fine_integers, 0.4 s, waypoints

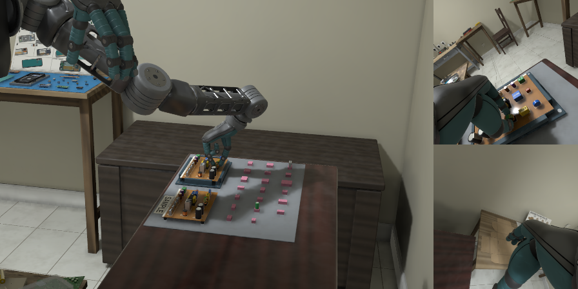R 633 -71 506, 0 0 -100, 100 0 0, 96, tips 15 -12 123, 21 106 124, 4 106 125, -13 107 122. L 251 689 32, 2 3 -100, 87 49 3, 2, tips 14 -34 123, 16 -57 125, 6 -45 63, -10 -43 56. Base. Camera 1262 -611 682, -58 74 -34, 78 62 2
63251,-7128,50650,-22212,-22215,-1,9600,1498,-1202,12307,2110,10564,12424,396,10632,12533,-1253,10667,12163,25149,68893,3234,15742,27101,569,174,1407,-3404,12349,1643,-5700,12498,645,-4456,6339,-988,-4303,5625,0,0,0

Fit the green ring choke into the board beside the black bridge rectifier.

63236,-7114,50628,-22206,-22220,3,9600,1492,-1200,12307,2112,10562,12425,393,10631,12533,-1256,10666,12164,25099,68917,3249,15746,27099,558,746,1460,-3105,12383,1459,-6482,12563,649,-4319,7245,-983,-4101,6484,5,-2,-2
